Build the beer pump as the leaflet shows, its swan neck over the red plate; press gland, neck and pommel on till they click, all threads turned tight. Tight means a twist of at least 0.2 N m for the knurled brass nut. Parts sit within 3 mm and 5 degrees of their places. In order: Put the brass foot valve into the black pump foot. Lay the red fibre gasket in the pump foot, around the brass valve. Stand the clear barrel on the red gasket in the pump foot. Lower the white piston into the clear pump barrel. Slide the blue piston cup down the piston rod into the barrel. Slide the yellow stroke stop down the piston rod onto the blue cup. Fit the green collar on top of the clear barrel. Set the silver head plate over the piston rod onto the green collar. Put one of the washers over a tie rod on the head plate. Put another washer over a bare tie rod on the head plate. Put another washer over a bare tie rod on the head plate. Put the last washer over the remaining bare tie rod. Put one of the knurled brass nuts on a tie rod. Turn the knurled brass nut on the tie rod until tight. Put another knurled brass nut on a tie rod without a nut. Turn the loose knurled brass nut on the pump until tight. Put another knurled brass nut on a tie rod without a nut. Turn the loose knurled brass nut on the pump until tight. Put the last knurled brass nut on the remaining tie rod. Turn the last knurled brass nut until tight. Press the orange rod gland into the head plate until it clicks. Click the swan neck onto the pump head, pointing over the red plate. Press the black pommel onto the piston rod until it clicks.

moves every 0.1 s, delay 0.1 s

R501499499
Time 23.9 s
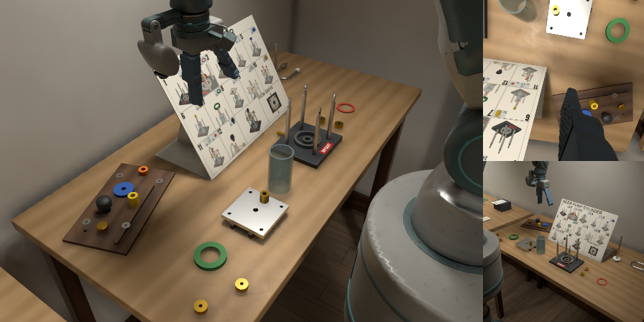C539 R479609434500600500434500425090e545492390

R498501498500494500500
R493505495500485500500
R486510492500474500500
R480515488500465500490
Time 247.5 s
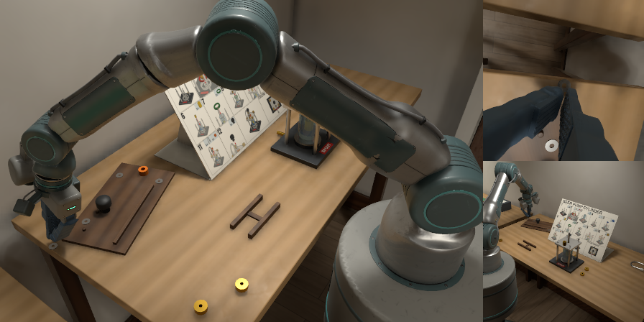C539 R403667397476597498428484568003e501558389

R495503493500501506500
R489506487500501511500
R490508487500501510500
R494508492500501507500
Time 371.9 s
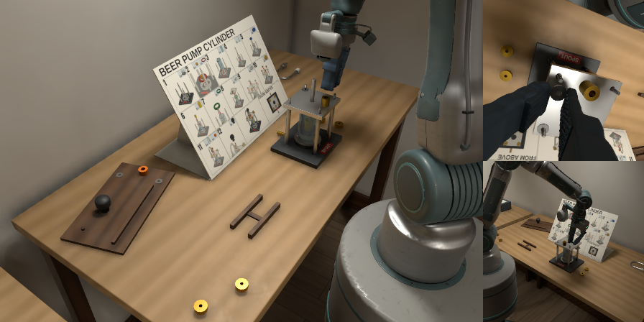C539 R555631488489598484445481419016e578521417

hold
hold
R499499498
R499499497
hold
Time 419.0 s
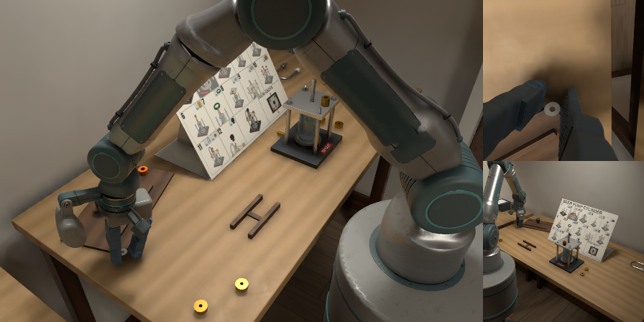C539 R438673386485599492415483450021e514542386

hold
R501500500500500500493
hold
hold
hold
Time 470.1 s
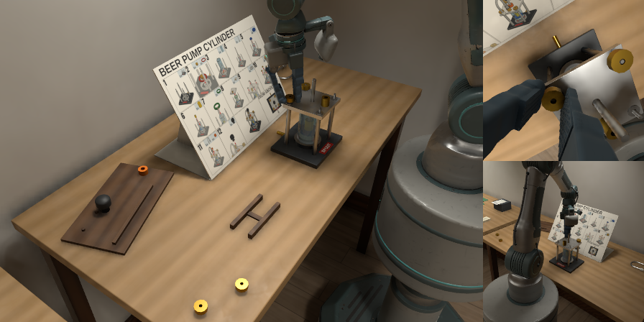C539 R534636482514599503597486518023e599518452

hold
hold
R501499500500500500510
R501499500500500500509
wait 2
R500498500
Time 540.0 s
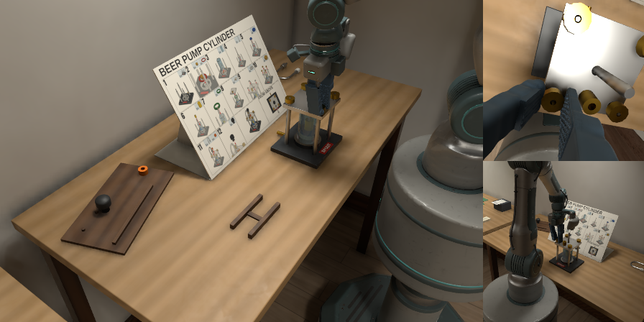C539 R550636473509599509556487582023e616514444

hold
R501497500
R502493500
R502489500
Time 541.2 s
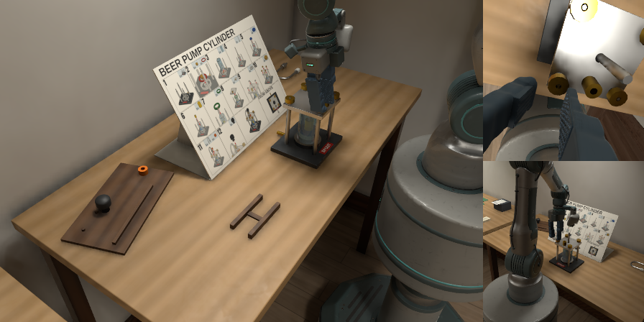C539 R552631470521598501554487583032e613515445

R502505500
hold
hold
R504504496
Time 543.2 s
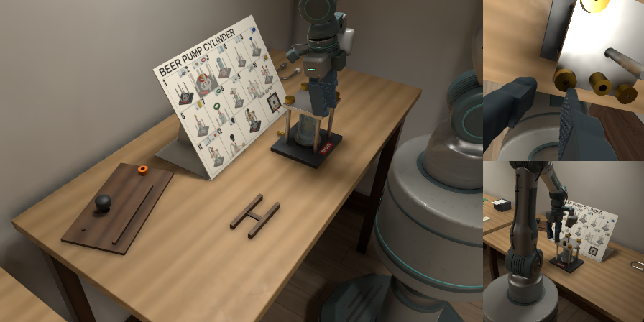C539 R553632467521598502555487583032e614515445

R490505495
R490504502
R492504507
R497504510
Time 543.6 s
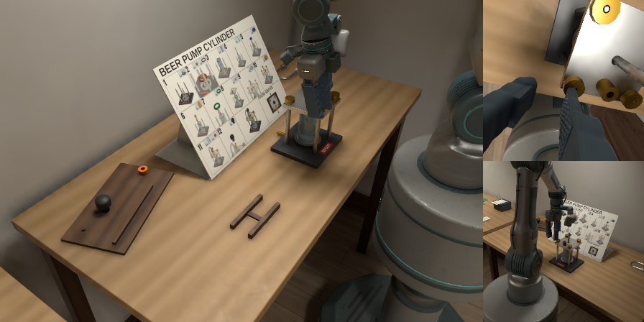C539 R549632467521598501555487583032e610515446

R503504511
R509505508
R513504504
R514504497
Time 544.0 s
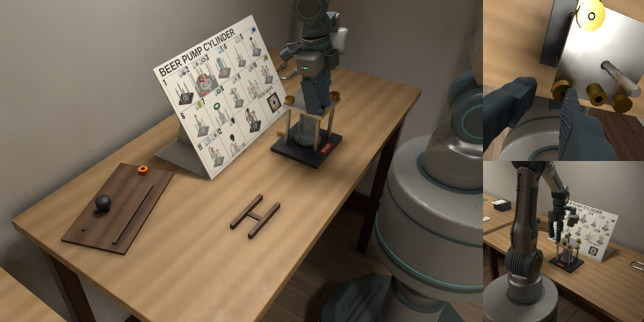C539 R551632470520598501554488583032e612515446

R512504492
R506504488
R500504487
R495505490
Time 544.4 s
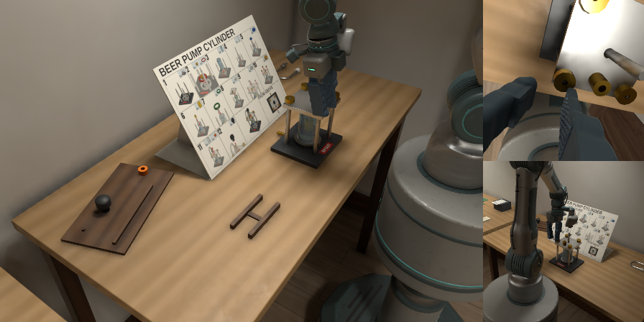C539 R553632467521598502555487583032e614515445

R491505495
R490504501
R491504506
R496504509
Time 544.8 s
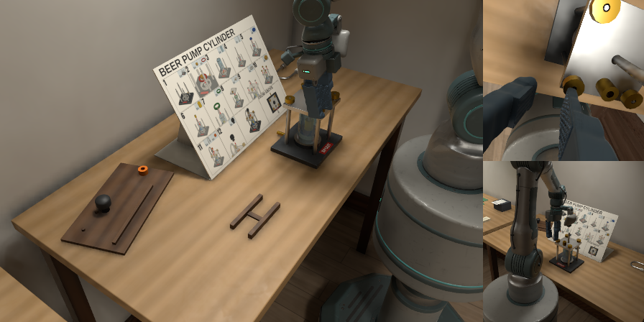C539 R550632467521598501555487583032e610515446

R501505511
R508504509
R512504505
R513504498
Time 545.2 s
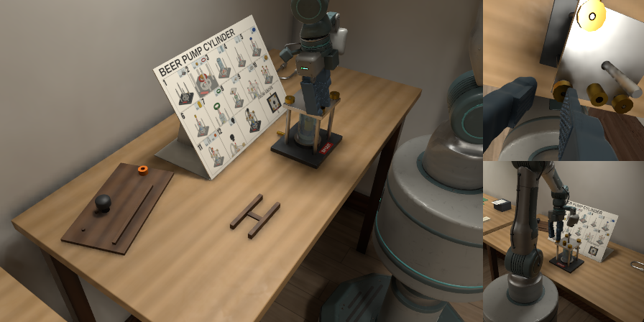C539 R551633470521598501554488583032e611515446

R512504493
hold
R505505495
hold
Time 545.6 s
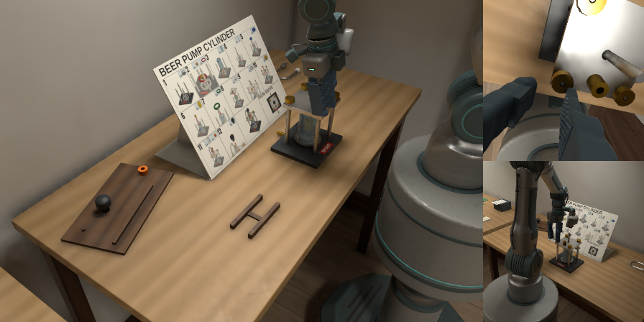C539 R553633469520598502555487583032e614515445

hold
R503504497
R502503493
R500503489
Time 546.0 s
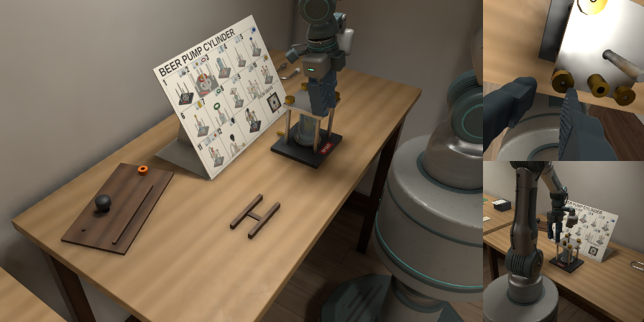C539 R553633468521598502555487583032e614515445

R495503489
R491504494
R490504500
R492504505
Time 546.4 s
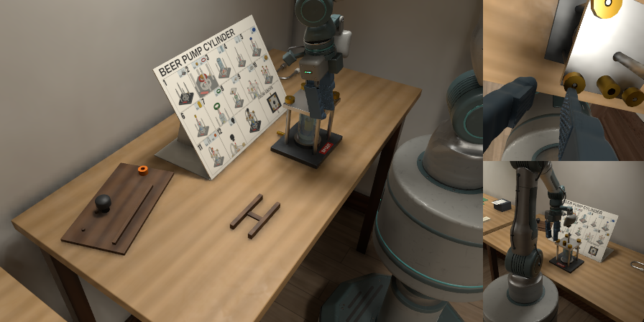C539 R550633466521598502555487583032e611515445

R496503509
R502503511
R508504509
R512504505
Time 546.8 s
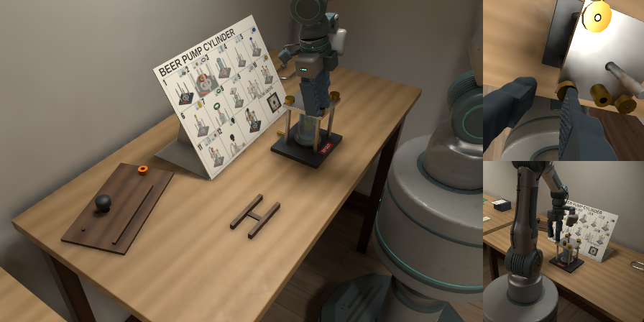C539 R549633469521598501555487583032e610515446

R514504498
R513504493
R508504488
R502504487
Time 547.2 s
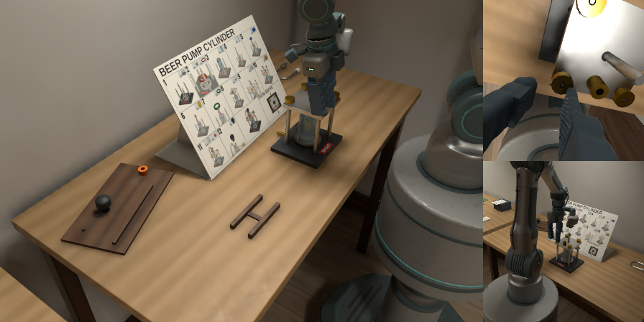C539 R553633468520598502555487583032e614515445

R495504490
R491504494
R490504500
R492504505
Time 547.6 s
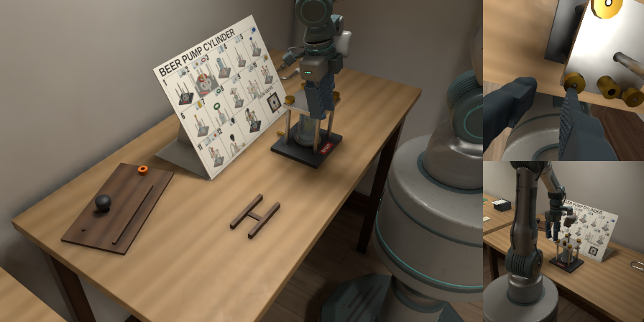C539 R550633466521598502555487583032e611515445

R496503509
R500504512
R508504509
R512504505
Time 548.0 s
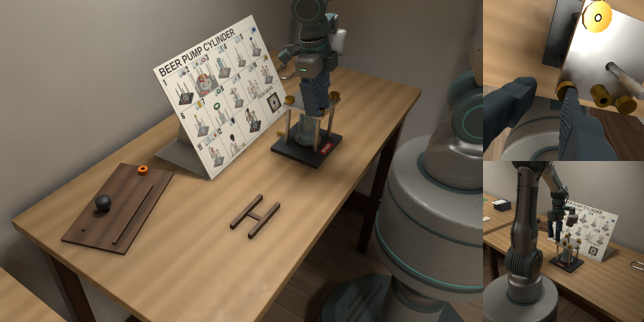C539 R550633469521598501555487583032e610515446

R514504498
R513504493
R508504488
R502504487
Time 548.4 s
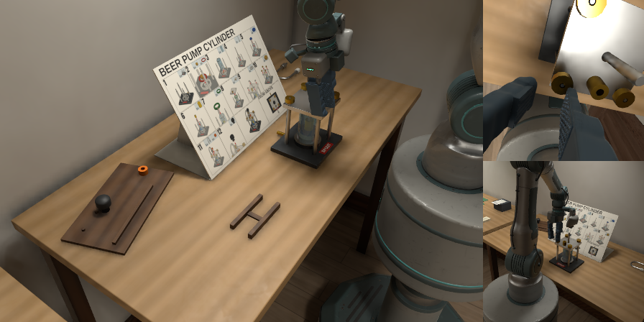C539 R553633468520598502555487583032e614515445

R496504490
R491504494
R490503500
R491503505
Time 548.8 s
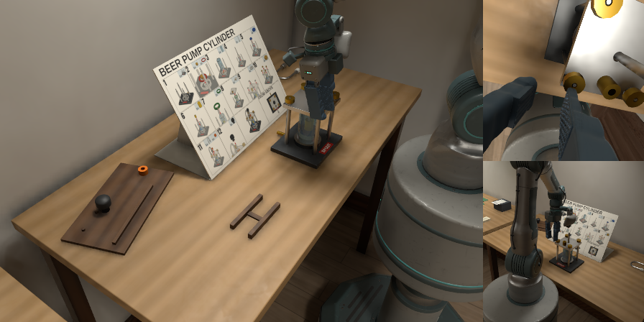C539 R550633466521598502555487583032e611515445

R497503509
R502503511
R508503509
R512504505
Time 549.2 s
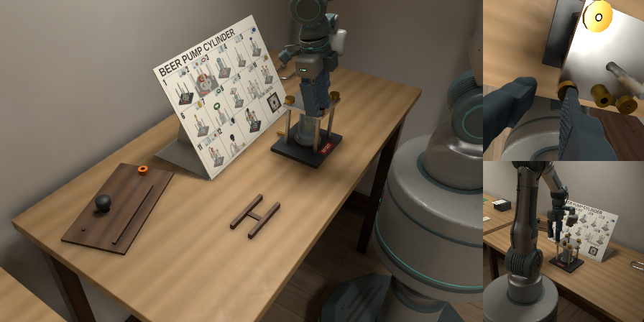C539 R550633469521598501555488583032e611515446

R513504499
R512504494
R510503494
hold
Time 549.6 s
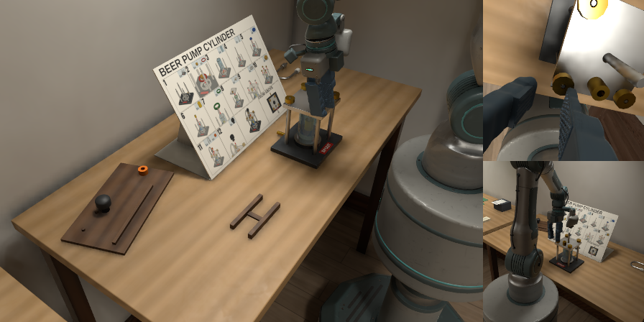C539 R553633468520598502555487583032e614515445

hold
hold
R503499499
R502496500500500500500
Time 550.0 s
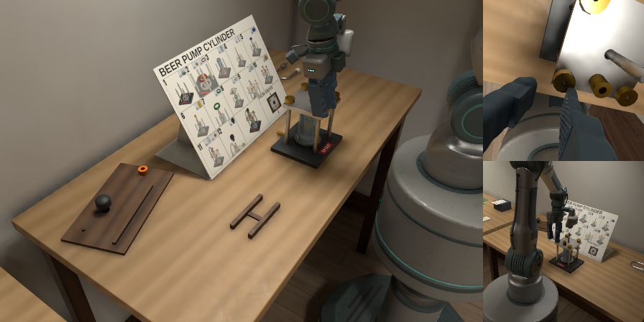C539 R553633468521598501554487583032e614515445

R498496506503500505500
R494497512507500510500
R494498512507500510500
R496499508505500507500
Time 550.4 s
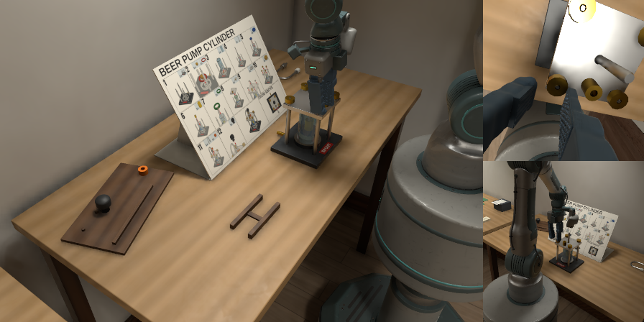C539 R551632472511599508556487582032e619514444

R498503504503500504500
R500507502
R501509500
R501509500500500500485
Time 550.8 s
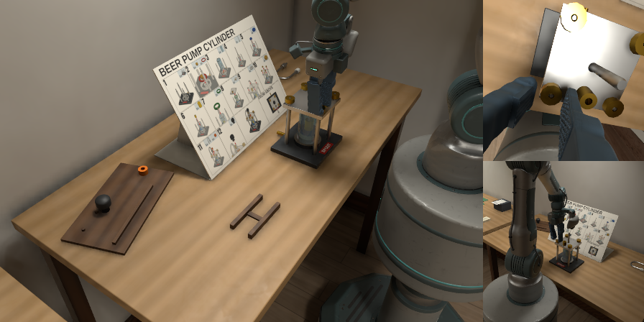C539 R550635473507599511556487582032e618514444

R501506499
R500503498
hold
hold
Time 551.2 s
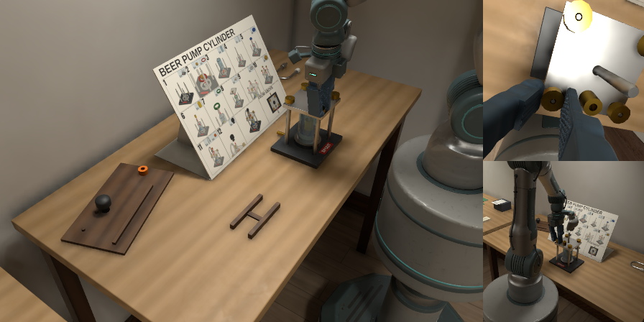C539 R550637472508599511556487582023e617514444

hold
R501500499500500501490
hold
hold
R502500499500508500500
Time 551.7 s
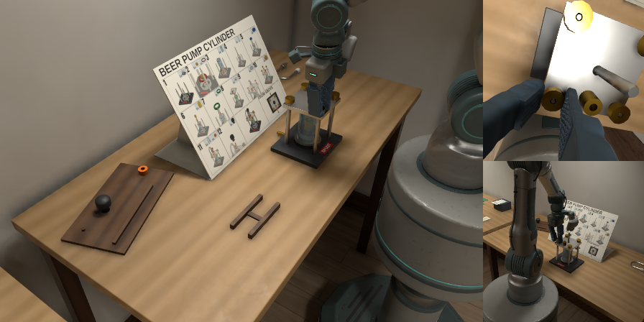C539 R550637472507599511556487582023e617514444

R503500498500516500500
R503500498500519500500
R503500498500519500500
R503500498500520500500
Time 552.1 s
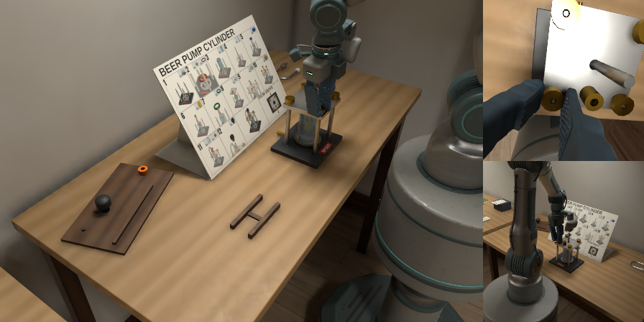C539 R551637472509599509571487569023e616514444

R503500498499520500500
R501499500500500500500
hold
R501499500
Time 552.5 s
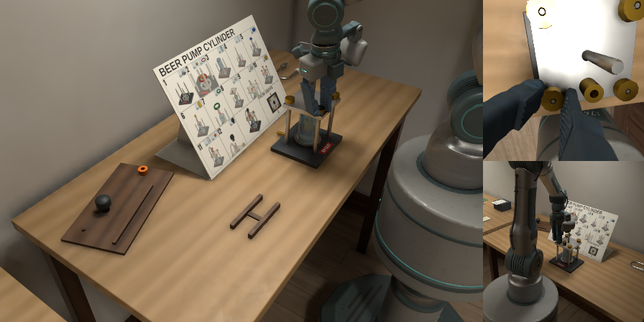C539 R551637472510599508578487561023e616514445

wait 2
R502499500500502500500
R502500499500508500500
R503500499500514500500
R503500499500511500500
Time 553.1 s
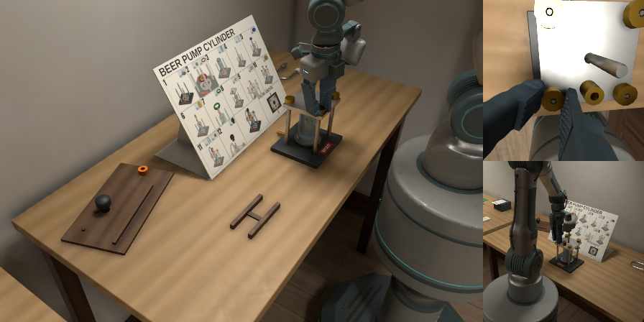C539 R551637472510599508581487557023e616514445

R502500500500506500500
R502500500
hold
hold
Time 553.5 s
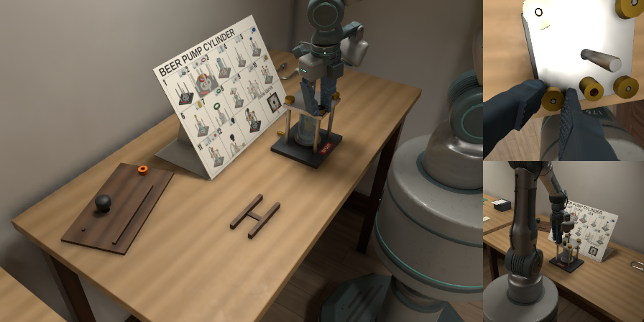C539 R551637471511599507584487552023e616514445

R502500500500502500510
R502500500500502500508
hold
hold
hold
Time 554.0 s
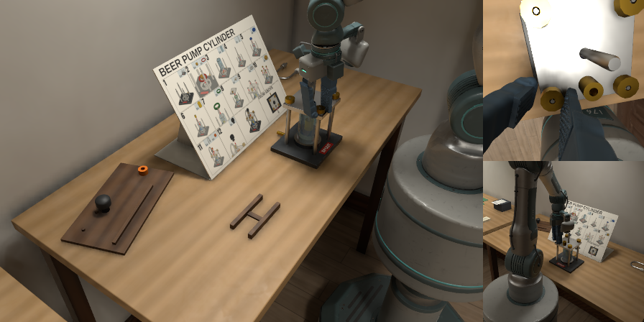C539 R551637471511599507585487551031e616514445

hold
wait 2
R500487498
R498477495500502500500
R494477486501508501500
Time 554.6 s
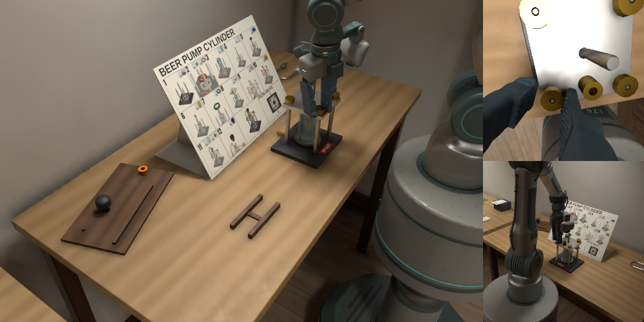C539 R551634471511599507585487550031e618514444

R488486476502514502500
R480495465503521503500
R474502457503527503500
R469504454502531504500
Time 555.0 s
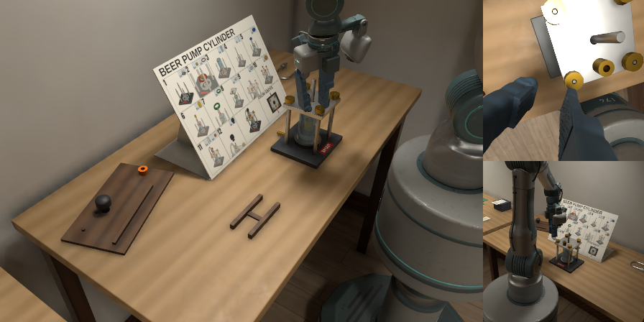C539 R545629460509599508595489528031e616514442

R466505454502533505500
R464504456502536506500
R462505458502538506500
R459504461501539507500
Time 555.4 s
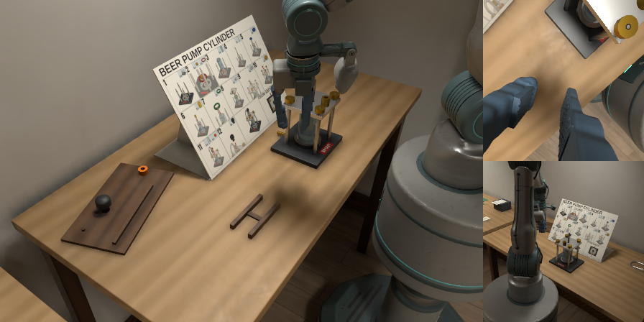C539 R530631441506599508598495479031e604516439

R456504464501541507500
R454504470501543507500
R452505476500543507500
R451505483500543508500
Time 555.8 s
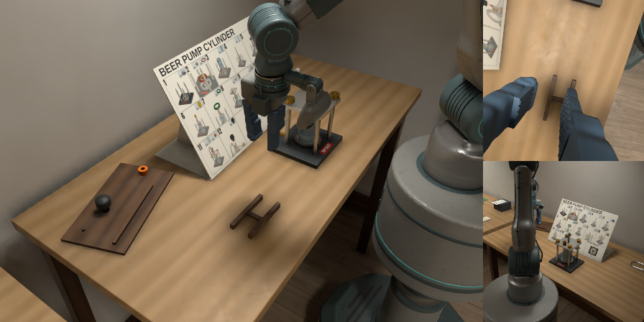C539 R511633427503600509569505428031e588522434

R450504489500544508500
R448504496499544508500
R447504502498543508500
R447504510498543508500
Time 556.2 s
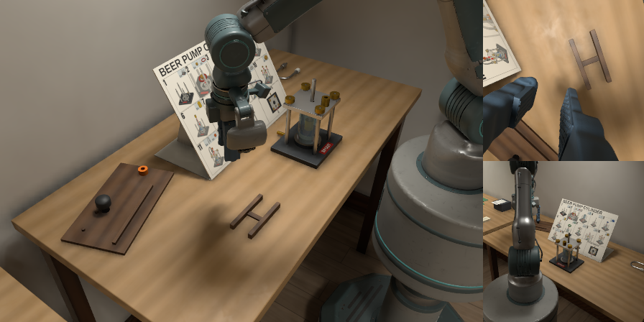C539 R490635423498600508512509401031e573530432

R447504516498543508500
R447504521498542508500
R448504526498540508500
R450504530498537507500
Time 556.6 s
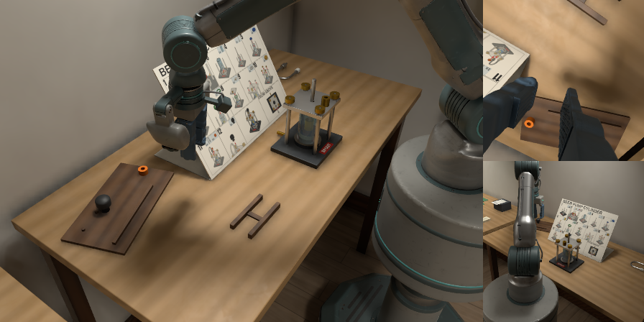C539 R467637429494599508452504412031e558541434

R453504533497535507500
R455505535497533507500
R459507536498531506500
R467517531498525505500
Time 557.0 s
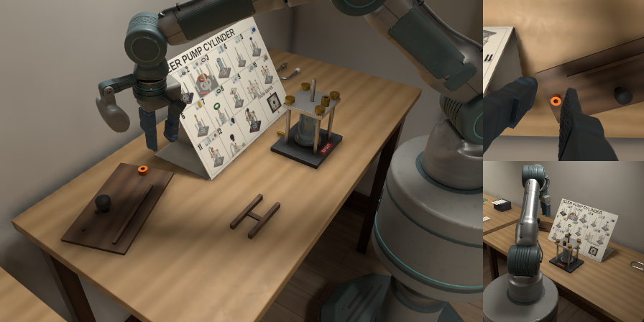C539 R447640442490599508416496446031e545555440

R476528525498518504500
R483539519499512503500
R487545515499509503500
R491541511500507502500
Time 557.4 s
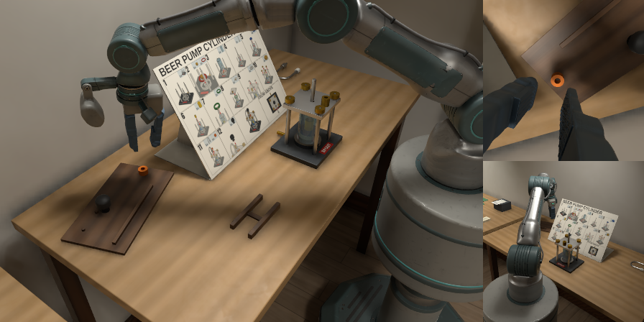C539 R437653451488599509405491469031e537568444

R494529509500505502500
R498514504500503502500
hold
hold
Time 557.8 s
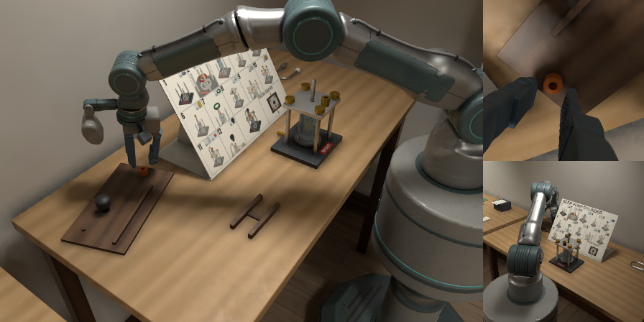C539 R435664454487599509404489475031e535573445

hold
hold
R501505500
R501511499
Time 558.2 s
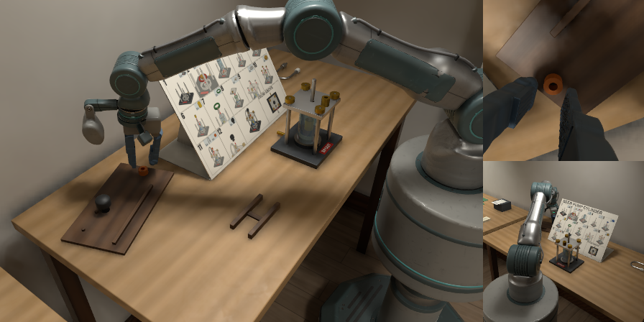C539 R435665454486599509404489475031e535573445

R502513499
R502511500
hold
R502501500
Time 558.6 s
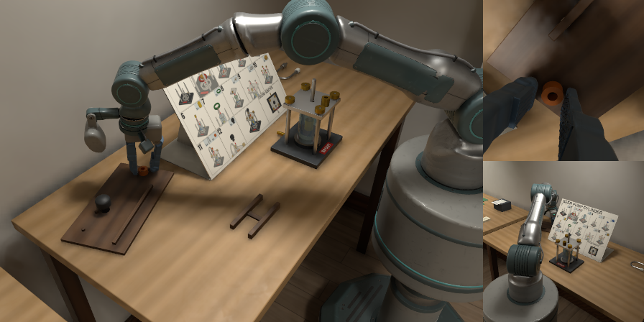C539 R435670454486599509404489475031e534575445

hold
R501498500500500500485
hold
hold
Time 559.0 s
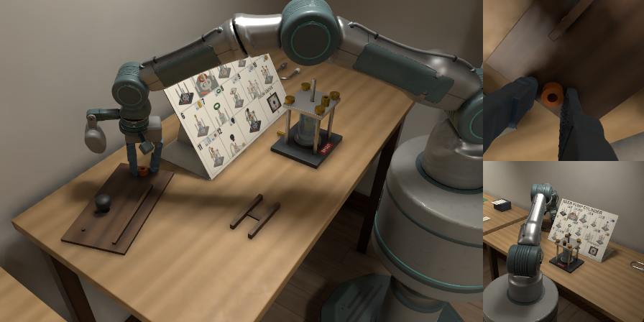C539 R434670454487599509404489475031e534576445

R502498500
hold
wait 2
R501498500500500500490
hold
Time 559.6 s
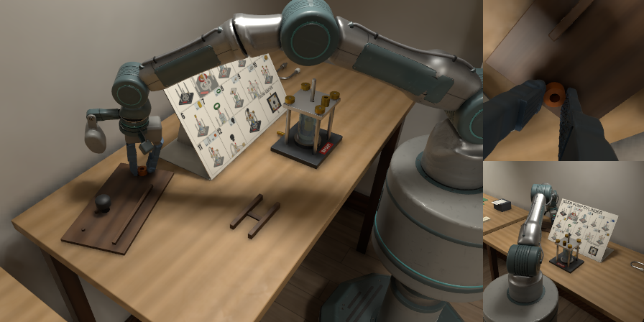C539 R435670453487599509404489475022e534575445

R502499500
hold
hold
hold
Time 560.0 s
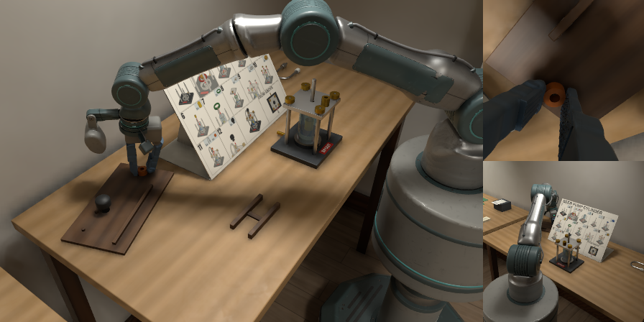C539 R435670453487599509404489475022e534575445

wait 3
R502498500
hold
hold
R504485499500499500500
R507471498
R512456496500498500500
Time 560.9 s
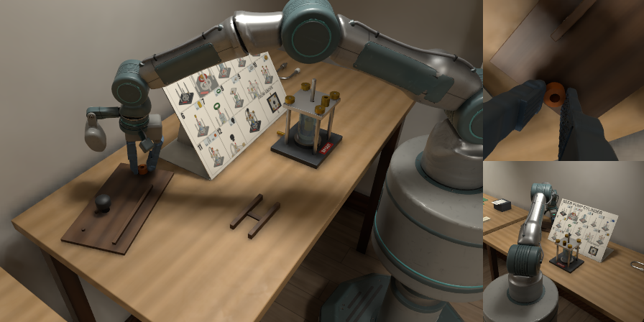C539 R436665453487599509404489474021e535571444

R516450494500498500500
R518445493499497500500
R520445493499497500500
R521446493500497499500
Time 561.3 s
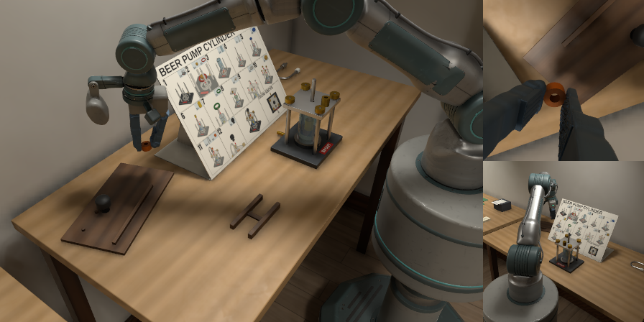C539 R442643450485599508405488470021e544556443

R522448493500497499500
R527457492500496499500
R534468492499495500500
R544480491499493500500
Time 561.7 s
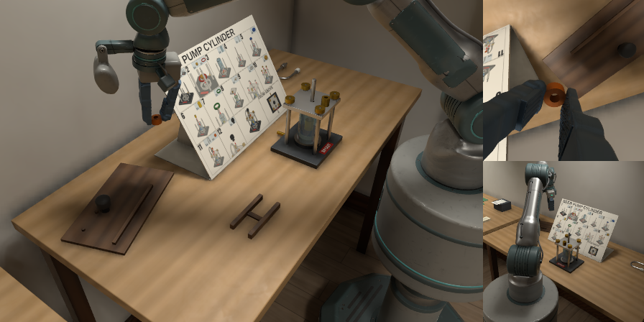C539 R453626447485599507407489465021e556543442

R553488491499491500500
R557492493500490499500
R558493497500490499500
R558493502499490499500
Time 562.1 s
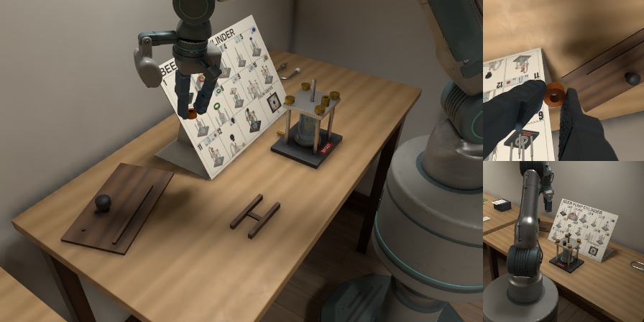C539 R476622445484599505413488452021e576528441

R558493506499490500500
R557492511499490500500
R555493515500490500500
R553493521500490499500
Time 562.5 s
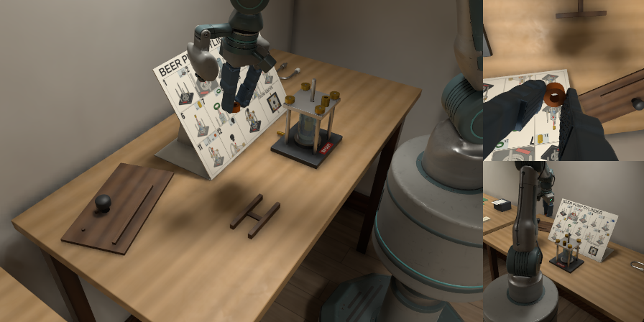C539 R499620449482598501421487440021e597518443

R552493525500490499500
R550493530500490500500
R548493533500490500500
R545493536500490500500
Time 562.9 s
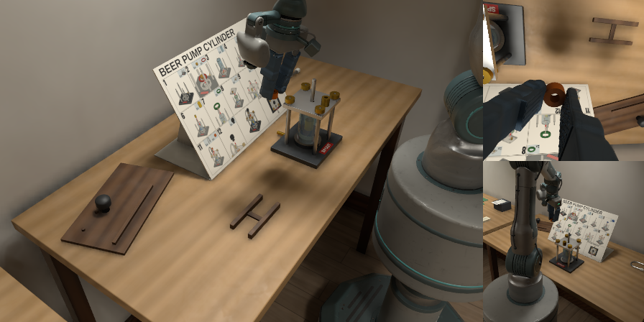C539 R520618460482598498431486429021e616514444

R542493539500491500500
R539493541500491500500
R536494541501492500500
R528498535501494500500
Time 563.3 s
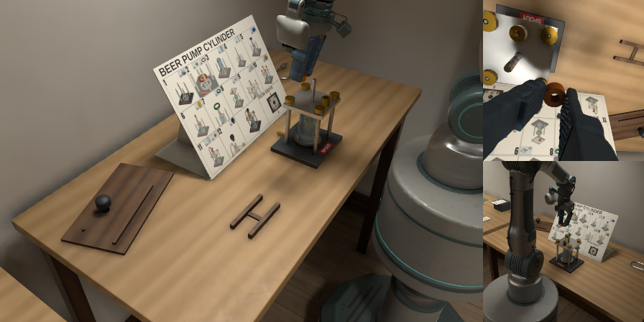C539 R536615477481598495441484421021e626514442

R520502526501496500500
R510502514
R504500505501499499500
hold
